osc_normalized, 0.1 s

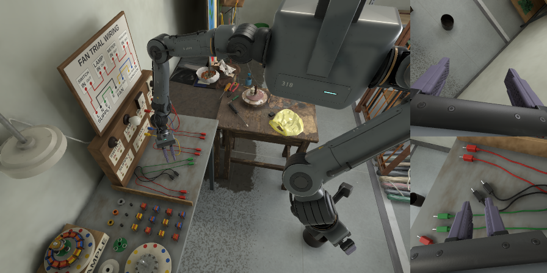R 231 -523 78, 49 46 -73, 64 -76 -5, 24. L 457 153 387, -22 48 -85, 67 71 22, 94. Camera 771 -65 1040, -59 -28 -76, -39 92 -4

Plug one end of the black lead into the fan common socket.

[0.021, 0.017, -0.047, -0.003, -0.030, 0.066, 0.49, 0.000, 0.000, 0.000, 0.000, 0.000, 0.000, -1.00]
